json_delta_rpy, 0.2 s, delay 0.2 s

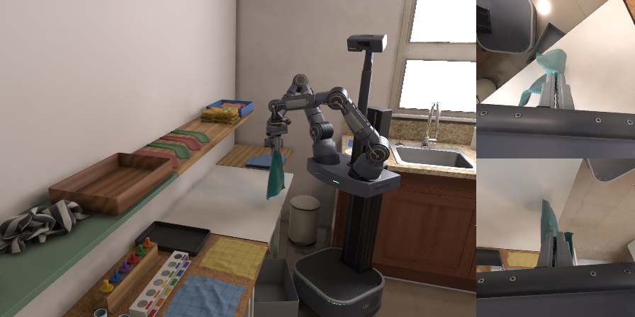R 338 -292 987, 22 41 -88, -88 47 0, 3. L 429 -143 1111, 0 15 -99, 100 2 0, 3. Base. Camera 1532 1277 1670, -49 -81 -33, -86 51 1

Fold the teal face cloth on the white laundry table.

{"right": {"position": {"x": 0.7, "y": -19.2, "z": 7.4}, "rotation": {"roll": -4.9, "pitch": 2.4, "yaw": 2.9}, "grip": 0.00}, "left": {"position": {"x": -11.4, "y": -2.0, "z": -14.3}, "rotation": {"roll": -0.5, "pitch": 0.1, "yaw": -2.3}, "grip": 0.00}}
